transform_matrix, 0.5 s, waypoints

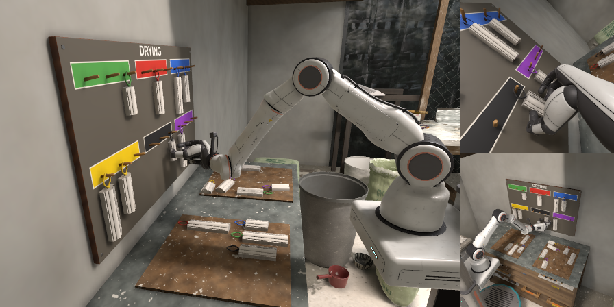R 830 -353 1025, 99 -10 -3, -10 -100 -1, 33, tips 22 29 160, 22 104 161, 9 62 105, -14 57 94, -30 55 84. Base. Camera 490 741 1382, 9 -94 -32, -100 -9 -1
matrix: 0.027 -0.098 0.995 0.830 -0.013 -0.995 -0.098 -0.353 1.000 -0.010 -0.028 1.025; gripper: 0.033; thumb: 0.022 0.029 0.160; index: 0.022 0.104 0.161; middle: 0.009 0.062 0.105; ring: -0.014 0.057 0.094; little: -0.030 0.055 0.084
base: 0.000 0.000 0.000

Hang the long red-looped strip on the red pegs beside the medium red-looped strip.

matrix: 0.577 -0.102 0.810 0.749 -0.066 -0.995 -0.078 -0.305 0.814 -0.009 -0.581 0.978; thumb: 0.022 0.028 0.160; little: -0.030 0.056 0.084
